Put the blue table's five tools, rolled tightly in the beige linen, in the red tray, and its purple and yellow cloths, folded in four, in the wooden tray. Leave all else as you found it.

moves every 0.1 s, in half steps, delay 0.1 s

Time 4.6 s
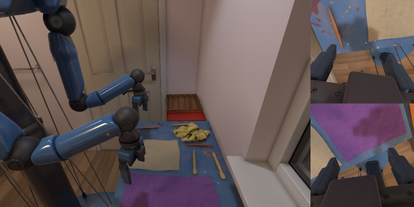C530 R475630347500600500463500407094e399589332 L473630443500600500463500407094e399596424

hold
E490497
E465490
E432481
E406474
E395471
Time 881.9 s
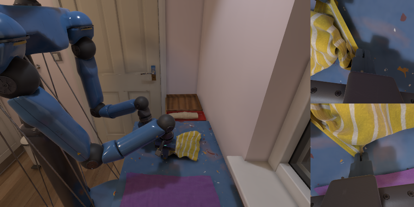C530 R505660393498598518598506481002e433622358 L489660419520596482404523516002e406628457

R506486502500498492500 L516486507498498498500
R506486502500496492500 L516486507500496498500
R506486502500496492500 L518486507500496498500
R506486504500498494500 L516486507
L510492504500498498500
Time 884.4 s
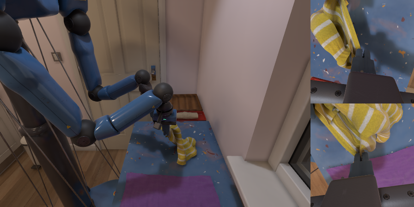C530 R507624394505598518599498483002e432591359 L494624420523595481404526513002e410597455

Re498478498 L500488502e498478500
R500498500 L500496502
hold
hold
hold
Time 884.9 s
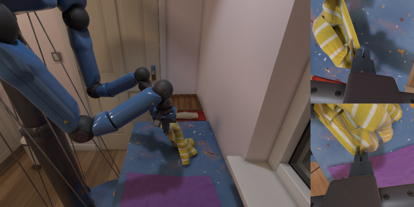C530 R507622394505598518599498483002e432588358 L494622420523595480404526513002e409594456

hold
R506480500500498490500 L514482503500498494500
R512464501499496480500 L526464507497498488500
R514458501499494478500 L530458509497498484500
R516458501499494478500 L530458509499498484500
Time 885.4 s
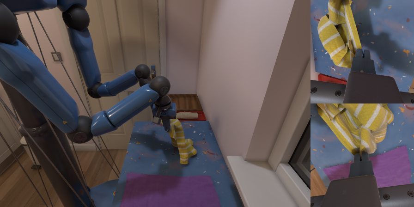C530 R510615394517597519598485486002e430589358 L500615421532592479407535512002e411594455

R516456501499496476500 L530458509499496484500
R514456501497496476500 L530458507497496484500
R514456501499496478500 L528456507497498484500
R514456503499496478500 L526454507497498486500
R514454503497496478500 L524454505497498486500
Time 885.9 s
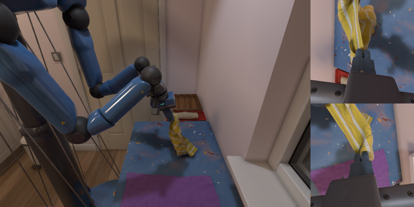C530 R513604395536592519593466490002e428590358 L507604423544587478412547509002e415593454

R514454501497498480500 L524454505499498486500
R514452501497498482500 L524452505499498488500
R512452501497498482500 L524452505499498488500
R512452501499498484500 L524452505499498486500
R512450501499498484500 L522452505497498488500
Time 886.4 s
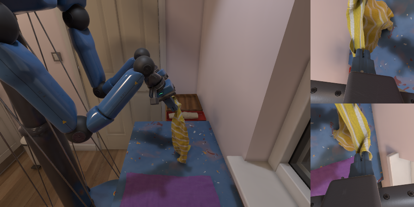C530 R517591395551584518586450493002e429589360 L514591424555580477418558507002e420593453

R512448501497498482500 L520448505497498488500
R512450501497498482500 L520448505499498486500
R512448501497498482500 L520448505499498486500
R510446502497498482500 L520446503497498488500
R510446502497498482500 L520446503497498488500
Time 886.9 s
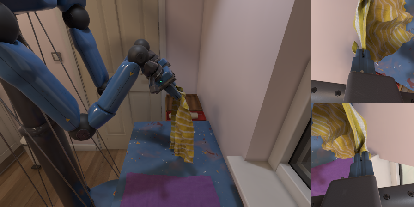C530 R520576396564575518577436496002e431588362 L520576425564573476426567504002e428591452

R510450502497498482500 L518450503499498488500
R506470500 L510468502500498492500
R502490500
hold
hold
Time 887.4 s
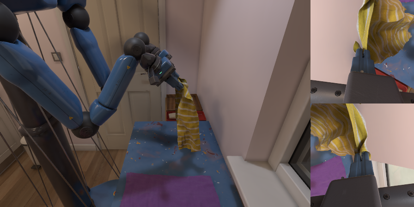C530 R522569397569570518571430497002e433587363 L522569425569569476430571503002e432590451

hold
hold
hold
R500500498500500498500 L502500500502500500510
L504502498502500500520
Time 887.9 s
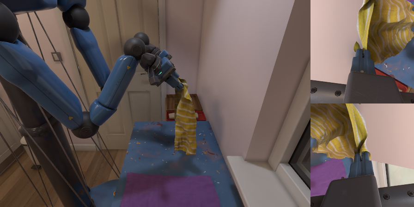C530 R522570396569570518571430497002e432588363 L522570425568569476430571503002e432590451

L502502498500500502500
R498498500 L498504500500500502526
R498494504 L488506509496504502500
R500488508 L477506519492506504509
R501480514 L466508536492508504500
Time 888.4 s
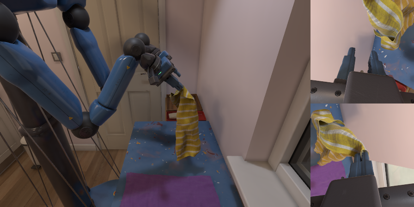C530 R522568397570569518571430497002e433587363 L520571427566570473428569503033e430591452

R499478518 L458512546492508504506
R499478518 L464514548490508504500
R499478516 L474516541490508506504
R501482514 L483522533488510511500
R503486512 L493528526485512515504
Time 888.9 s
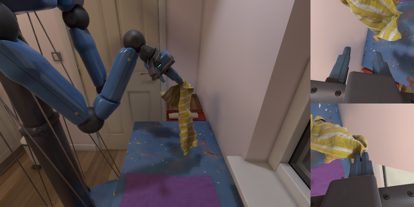C530 R522563402570569518571430497002e438585368 L512576439559570461424565503043e422592458

R502488510498502500500 L499538524483512517500
R500488510 L499544524483512515504
R499490512 L497550522481512515500
R499490512 L495558522481512515504
R499490512498502498500 L497564520483512517500
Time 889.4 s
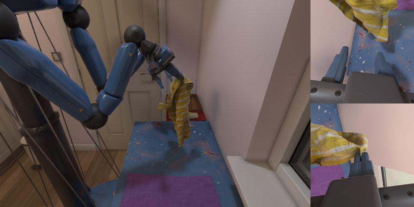C530 R522560405570570517571430497002e440583371 L511589445543569442416553502055e422592461

R500490510 L499570516483512517504
R502494510 L501576516483512515500
R500496510 L501572514485510515500
L500544508490506508500
L500514502498502502500
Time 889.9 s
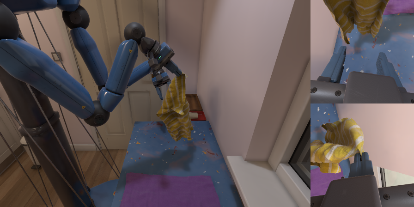C530 R522558407570569515571429497002e441582373 L511607449527564428409542503059e424592463

hold
hold
hold
R500500500498502500500
hold
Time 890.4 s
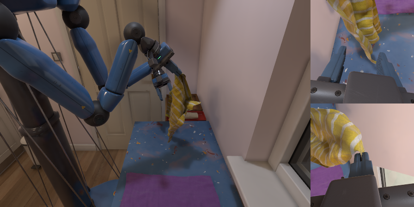C530 R522558407570570514571429497002e441582373 L511607449527564428409542504059e424592463

R500498502500500500500
R500498500
hold
hold
hold
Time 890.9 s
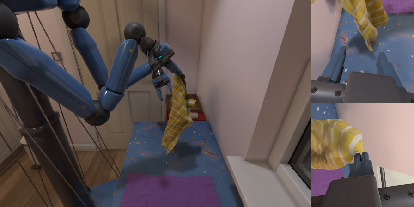C530 R522558407570570515571429497002e441582373 L511607449527564428409542504059e424592463

hold
hold
hold
hold
hold
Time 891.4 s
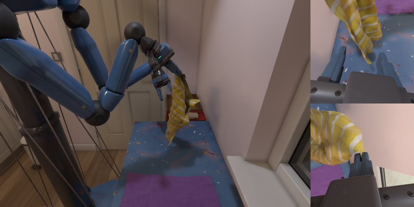C530 R522558407570570514571429497002e441582373 L511607449527564428409542504059e424592463

hold
hold
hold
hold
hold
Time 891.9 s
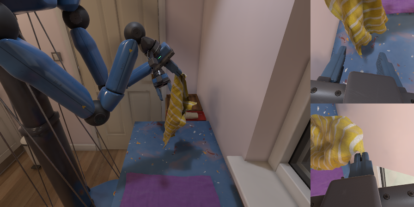C530 R522558407570570514571429497002e441582373 L511607449527564428409542504059e424592463

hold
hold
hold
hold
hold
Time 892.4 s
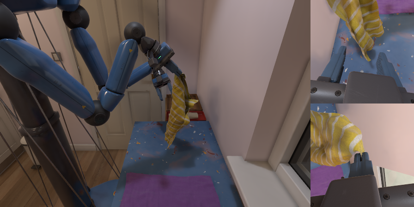C530 R522558407570570514571429497002e441582373 L511607449527564428409542504059e424592463

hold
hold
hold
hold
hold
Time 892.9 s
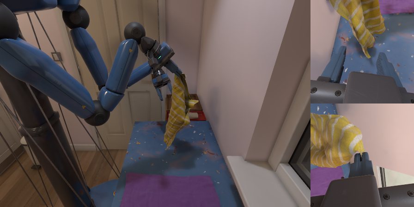C530 R522558407570570514571429497002e441582373 L511607449527564428409542504059e424592463

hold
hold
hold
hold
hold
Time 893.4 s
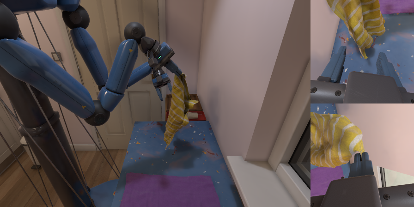C530 R522558407570570514571429497002e441582373 L511607449527564428409542504059e424592463

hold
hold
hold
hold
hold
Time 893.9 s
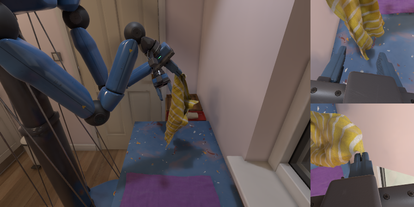C530 R522558407570570514571429497002e441582373 L511607449527564428409542504059e424592463

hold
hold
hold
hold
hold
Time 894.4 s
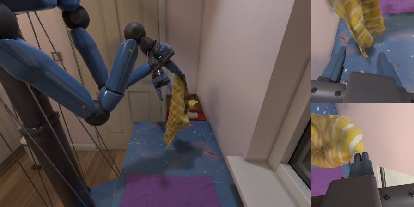C530 R522558407570570514571429497002e441582373 L511607449527564428409542504059e424592463

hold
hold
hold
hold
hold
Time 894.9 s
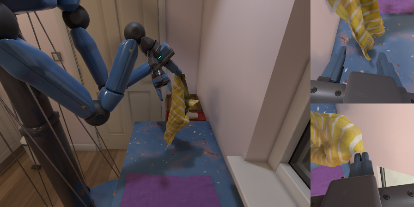C530 R522558407570570514571429497002e441582373 L511607449527564428409542504059e424592463

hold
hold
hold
L501508516496502506500
L501516532491504514497
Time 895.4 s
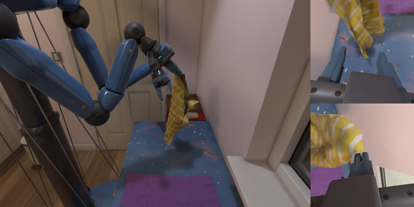C530 R522558407570570515571429497002e441582373 L511608450525564427409540504059e425592464

L502520538489504517500
L501524534491504514500
L503526528491502514500
L503526522491502514500
L501526516493504514500
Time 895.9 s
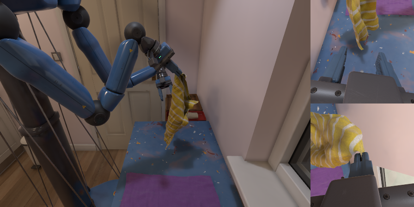C530 R522558407570570514571429497002e441582373 L512615459514559420404527503056e433589469

L500526510493504514497
L500530504491502512500
L502532502491502512500
L502534502491502512500
L502536500490502510496
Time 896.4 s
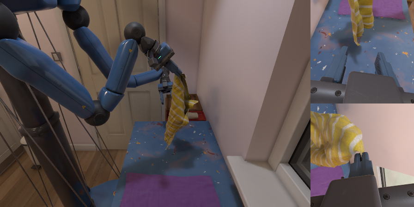C530 R522558407570570514571429497002e441582373 L512623460504552415401515504053e439586473

L502538500490500510500
L502538500492500510500
L500522500
hold
L500500500500500500500
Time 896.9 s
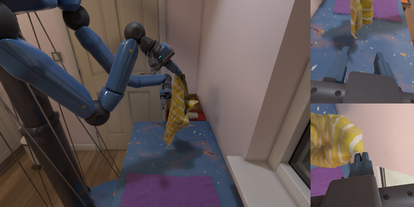C530 R522558407570570514571429497002e441582373 L513631460500547412400508504049e444584476

hold
hold
hold
hold
hold
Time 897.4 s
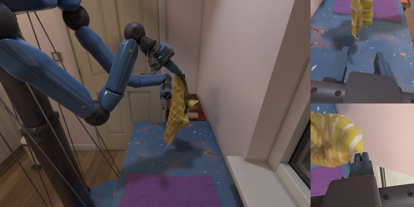C530 R522558407570570514571429497002e441582373 L513631460500547412400508504049e444584476

hold
hold
hold
L507502486500500500497
L515504471500500502495
L517504469500500504500
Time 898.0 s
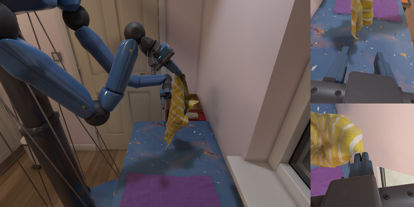C530 R522558407570570514571429497002e441582373 L514631457500547412400508504045e445583475

L515506469500500504497
L511508472
L505508474500500502500
L503508472
L501510470
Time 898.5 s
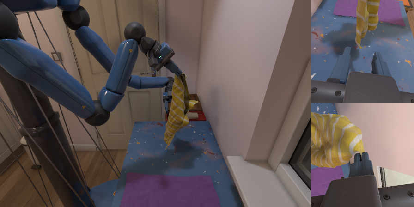C530 R522558407570570514571429497002e441582373 L517633450498547412400505504042e447583472

L499514470
L499514470
L501514472
L501514476
L499510484
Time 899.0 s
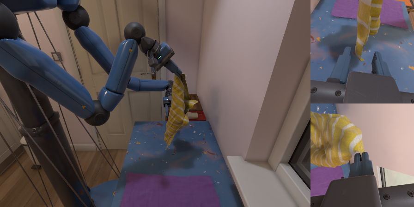C530 R522558407570570514571429497002e441582373 L517638441498547412400505504042e446584469

L500506490
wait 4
L500500500500500500494
hold
hold
hold
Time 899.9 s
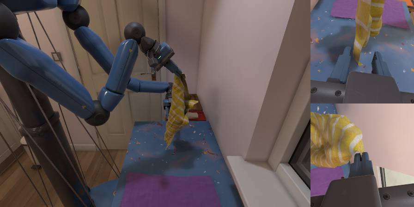C530 R522558407570570514571429497002e441582373 L517639440499547412400505504036e446584469

hold
L498498498500500500494
hold
L500500500500500500494
hold
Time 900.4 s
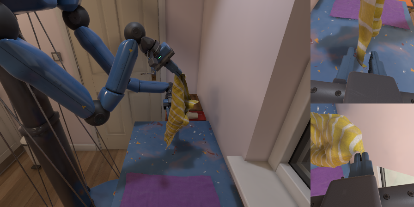C530 R522558407570570514571429497002e441582373 L517639440499547412400505504024e446584469

L500500500500500500495
hold
hold
L500498500500500500494
hold
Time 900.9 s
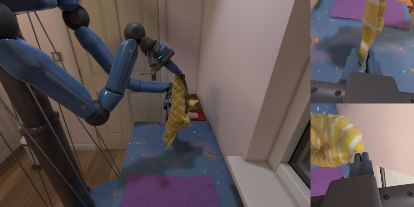C530 R522558407570570514571429497002e441582373 L517639440499547412400505504013e446584469

L500498500500500500496
L498500500
L498500500500500500497
hold
hold
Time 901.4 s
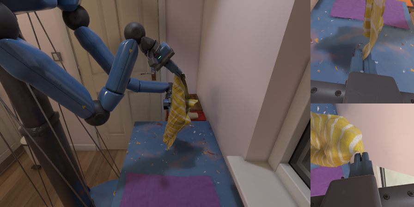C530 R522558407570570514571429497002e441582373 L517639440499547412400505504005e446584469

hold
hold
hold
hold
hold
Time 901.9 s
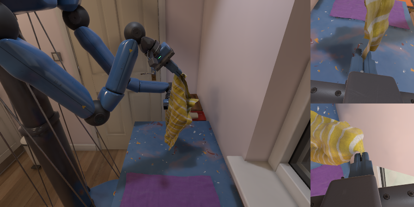C530 R522558407570570514571429497002e441582373 L517639440499547412400505504005e446584469

R500500500 L502498502502500500500
R504500498500500502500 L507488514510498496500
R510502496 L513478527518498491500
R512504493500500502500 L515476531522498489500
R512506491500500504500 L515476531522498489500
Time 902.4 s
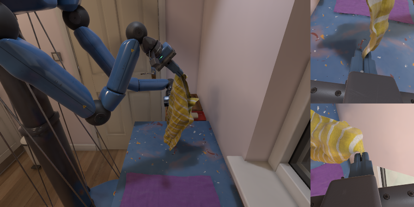C530 R524559406569571514572430497002e442581373 L520635445503557418401510504005e444585468

R512508489500500504500 L515474533522496489500
R512510489500500504500 L517474533522496489500
R512512489 L519474533522498489500
R512512489500500502500 L519472533522498489500
R513518485498500504500 L520470535523494487500
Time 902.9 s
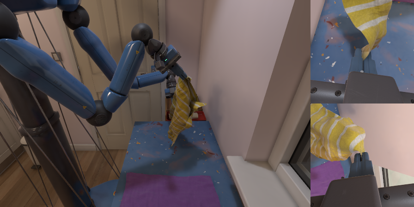C530 R528562403567573515574433497002e444581371 L525627454512572432402520504005e442586468

R513526483498502506500 L522472537525492487500
R513536481498502506500 L524470537525492487500
R513542479498502506500 L524468537523492485500
R513550477498502508500 L524468535523492485500
R513554477498502506500 L526468535525492485500
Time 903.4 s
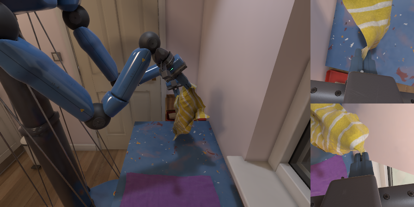C530 R532574397561578512579439497002e443582367 L532618466529584454406534503005e441587468

R513556477496502506500 L525468533525492485500
R513556479496502506500 L523470529525492487500
R513554481498504508500 L521470523522492489500
R513554481498504508500 L521468521520490489500
R513556481496502508500 L519470521520490489500
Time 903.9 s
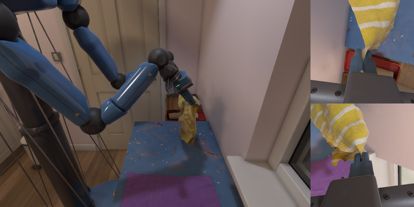C530 R536589392556582508583444496002e440584363 L538610472541588474410543503005e442586466

R511558481496502508500 L519472517518492489500
R509558484496502508500 L519470515518490491500
R509556484496502508500 L517470513518490491500
R506534490 L510484508
R502510498 L502496502
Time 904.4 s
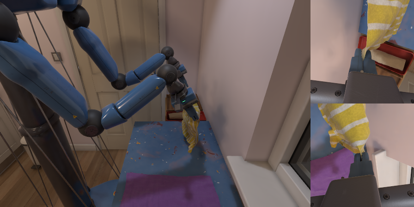C530 R539603388551586505586450497002e440585361 L542603476549587491413550504005e443586465

hold
hold
R498498500500500502500
L500500500502500500500
hold
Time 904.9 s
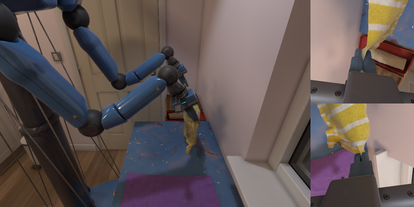C530 R538603388550587505587450497002e440585362 L542603476549587491413550504005e443586465

hold
hold
hold
hold
hold
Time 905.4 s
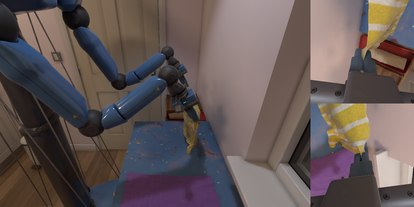C530 R538603388550587505587450497002e440585362 L542603476549587491413550504005e443586465

hold
hold
hold
hold
hold
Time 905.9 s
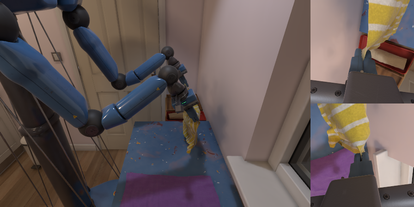C530 R538603388550587505587450497002e440585362 L542603476549587491413550504005e443586465

hold
hold
hold
hold
R496498500 L496498500
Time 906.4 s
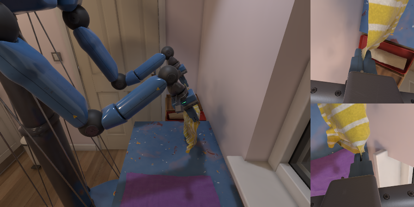C530 R538603388550587505587450497002e440585362 L542603476549587491413550504005e443586465

R478498499500500498500 L476498501500500498500
R458498496498500496500 L456498502500500496500
R448496496498500494500 L448496502500498494500
R446496496 L446496502
R448498496500502496500 L448498504502500496500
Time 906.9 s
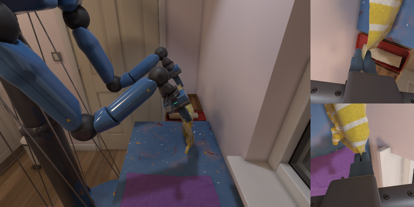C530 R528603387553585504585447497002e430589359 L531603477552585492415552503005e433590463

R450500498500502496500 L452498504502500496500
R452500500498500496500 L452500502500500496500
R452500500498500496500 L452500502500500496500
R452500502500500496500 L452500502502500496500
R452500502500500496500 L452498502502500494500
